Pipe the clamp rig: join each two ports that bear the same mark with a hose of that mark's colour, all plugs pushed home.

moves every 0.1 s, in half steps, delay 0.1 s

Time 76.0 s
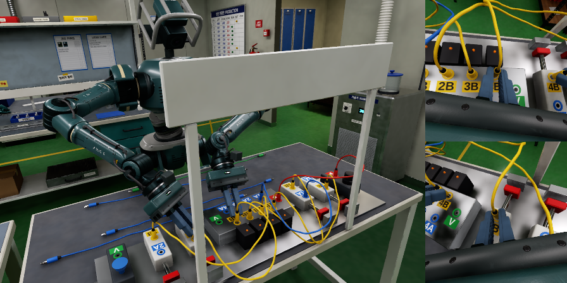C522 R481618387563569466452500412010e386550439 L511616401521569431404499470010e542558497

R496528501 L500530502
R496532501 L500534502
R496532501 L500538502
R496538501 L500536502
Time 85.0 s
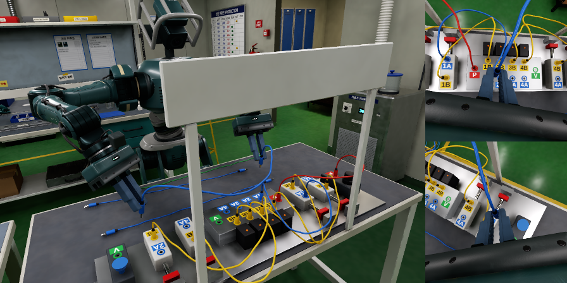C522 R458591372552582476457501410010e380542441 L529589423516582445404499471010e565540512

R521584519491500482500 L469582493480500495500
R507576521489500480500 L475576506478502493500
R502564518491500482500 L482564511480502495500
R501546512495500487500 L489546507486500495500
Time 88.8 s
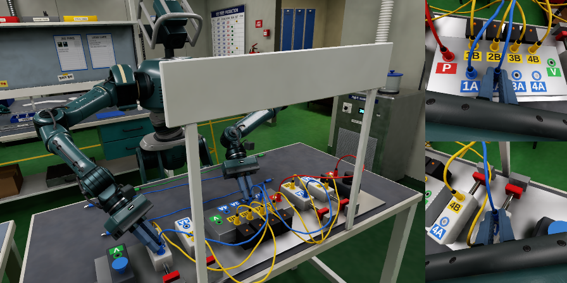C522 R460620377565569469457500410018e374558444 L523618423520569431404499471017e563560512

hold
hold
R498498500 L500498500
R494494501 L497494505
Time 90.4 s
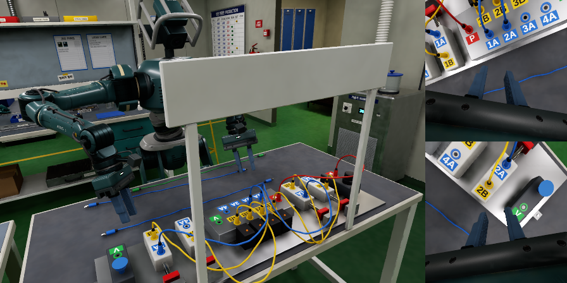C522 R439609394519596481489483402030e368543447 L525607449521594473406527520030e567540514

R470516536498478550500 L527514541547534480500
R470520536498478550500 L525520541547534480500
R473522534500478549500 L526522539548532478500
R473528532500478549500 L526528539548532478500
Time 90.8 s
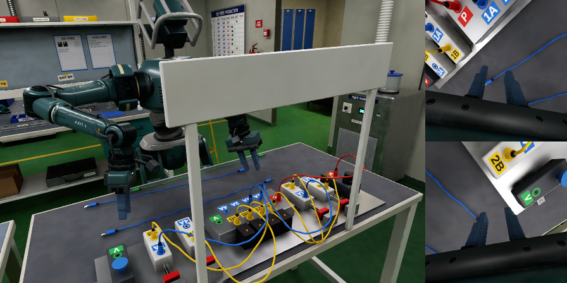C522 R433613402486597480512482402030e374540443 L531610458532595500419528552030e563538510

R473532532500478549500 L526532537548534480500
R473534532498478550500 L526534537547534480500
R474534529498480548500 L525534535547534480500
R476534529500480548500 L525532533545532481500
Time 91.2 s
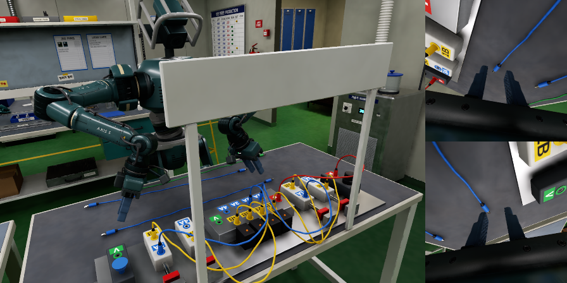C522 R427620409456586475533489406030e385542439 L537617466549585521439516578030e557542504

R480530526499482544500 L522528530541528481500
R485522520500486533500e545512489 L518522522532522486500
R491514513500490523500e532504494 L512516514522516490500
R495506505 L506506507
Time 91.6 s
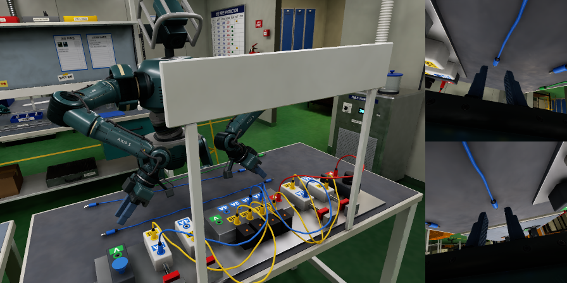C522 R424624413439573469545499411030e394545437 L541622471562572531454501589030e552546501

R499504502 L500502502
L500500500500500500500
hold
R500500498500500500491 L502502500500500500491
R493504496 L509506504
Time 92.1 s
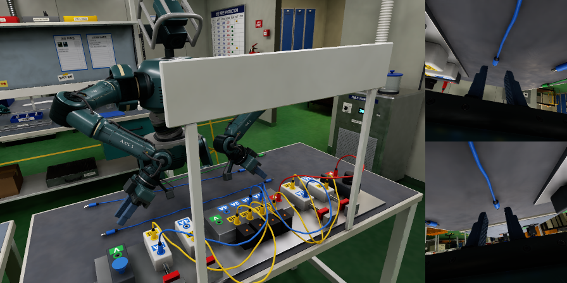C522 R424625414438572468545500411030e395545437 L541623471562572531455500589030e551546500

R485510491 L517514508e505498503
R478518487 L523522511e513502509
R476524485 L527528510500502500500e513510509
R479526491502500501500 L523530509
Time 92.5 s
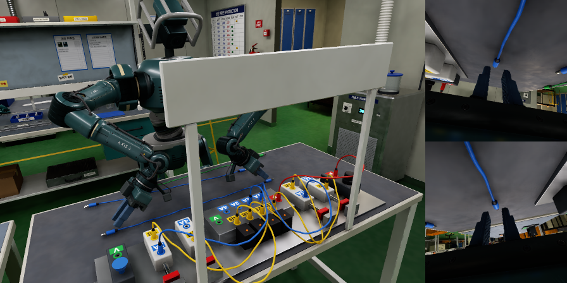C522 R420628411438572468545500411021e392547438 L545626472563572531455500589021e554547502

R488524493 L514526507
R495520497 L505522503
R500516498 L502516500
hold
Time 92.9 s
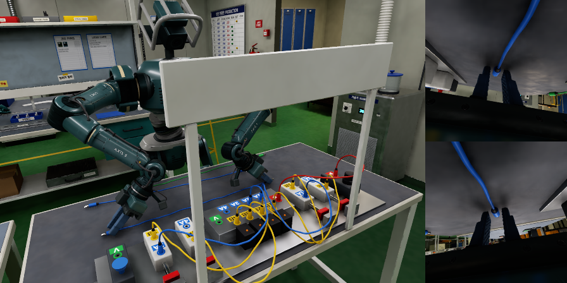C522 R418632410438572469545501411021e392549438 L547631474563571531456500590021e554550502

R500506500
hold
R500506500500500500479 L500508500500500502479
hold
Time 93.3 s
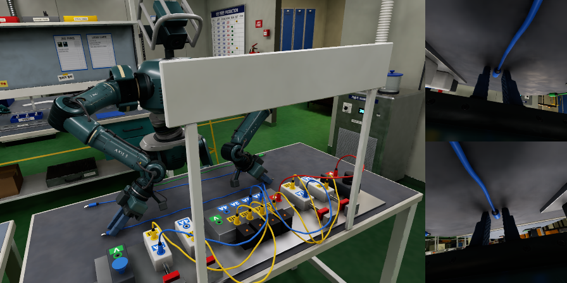C522 R418632410437571469545500411015e392549438 L547631473563571531456501590015e554550502

hold
hold
hold
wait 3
R500494498501500496500 L499496502499498502500
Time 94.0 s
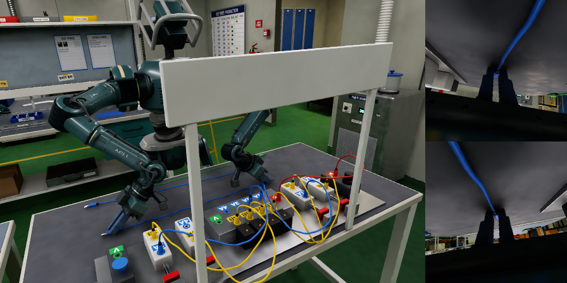C522 R418632410437571468545500411010e393549438 L547631473563571530456501590010e554550502

R502480500500502494500 L499482502497498505500
R504456501498506492500e482470502 L500456500493494506500
R512440505497510488500 L504436501489492507500
R527430510495516479500 L515428502480486511500
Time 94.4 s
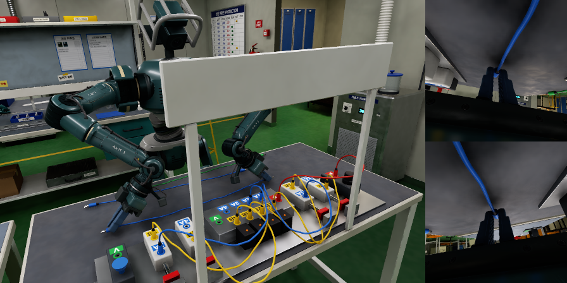C522 R419624411441575470542496409010e389544438 L547623473559575529453503588010e558544505

R543430514494522468500 L529430507473480515500
R561428520490526459500 L542428510466476519500
R570428524488530453500 L550428512460472520500
R576428524490532451500e487470507 L554428511456470523500
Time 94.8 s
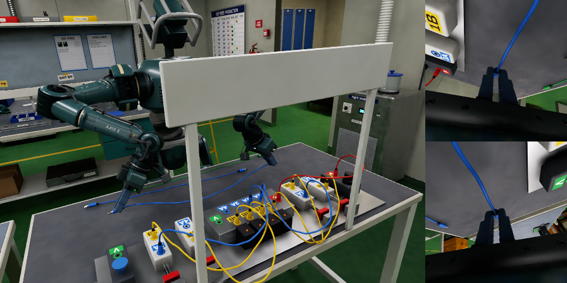C522 R429611414456586473525483405010e383538440 L554609475547586520440514579010e573534522

R580430523490534451500 L556430511456470523500e557472622
R581436519490534451500 L555436505456470523500e543482615
R582444514488532452500 L553442499456472523500
R583452510488532452500 L552452493456472523500
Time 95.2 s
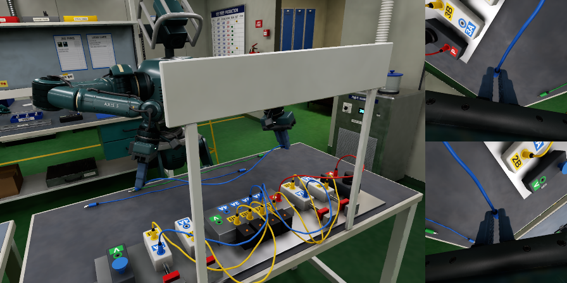C522 R448595418486595473488471405010e382533441 L567593476526596494419525554010e583530547

R586456507487532450500 L553456489456470523500
R587460503489534449500 L552458487456470523500
R587462503489534449500 L550460485456470523500
R593464501490534451500 L550464479458470523500
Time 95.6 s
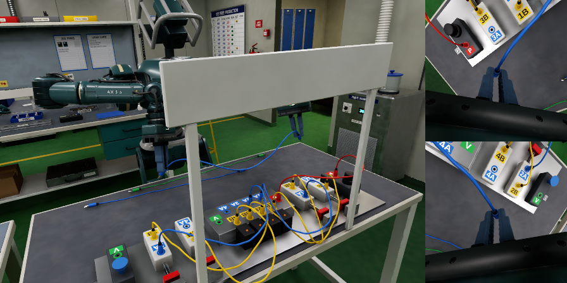C522 R464587419509594466458473413010e385533440 L577585474515595471407523530010e586534565

R598470496493534454500e543500489 L548470471461470524500
R609480489496536458500e567498487 L545480456467468523500
R618490485498536461500 L538492445473468523500
R619506480505532470500 L525508434481472521500
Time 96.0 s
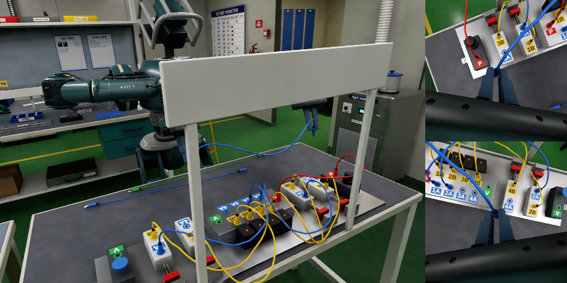C522 R490581417530585456428489431010e398534437 L587579465507585448400508499010e586537569

R613524480507524478500 L511524429488478517500e500500444
R594550487505514486500 L492548434494488510500e498498445
R571568495500508492500 L477566448495494503500e498510451
R543580508492502492500 L470580472489498499500
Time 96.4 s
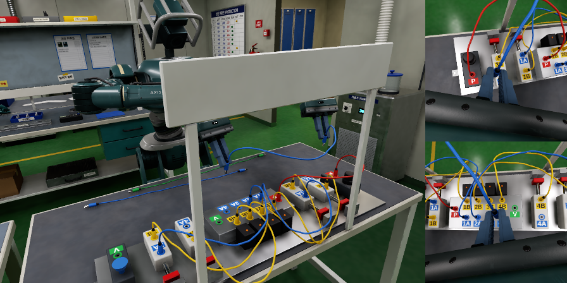C522 R509588415533583455420500440010e417540437 L588586453506582443401499489010e586538558

R523584517483500490500 L469584493481500497500
R507578521480500486500 L475576506477500498500
R502566518483500488500e500540502 L480564509479500499500
R499548511489500490500 L489546507485502498500
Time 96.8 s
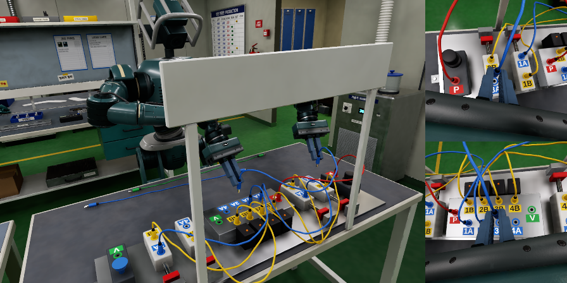C522 R513606418540573445419500441010e419550437 L582604451508573432401499487010e586545560

R500528506493498496500 L493528504491502498500
R499514502 L497512503
hold
R500500500
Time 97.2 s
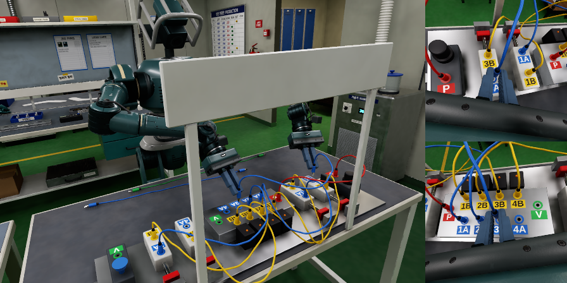C522 R513610419542571443420499440010e418553438 L581608452508570429401500488010e586547562

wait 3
R500500498
hold
R500500498
L500502500
hold
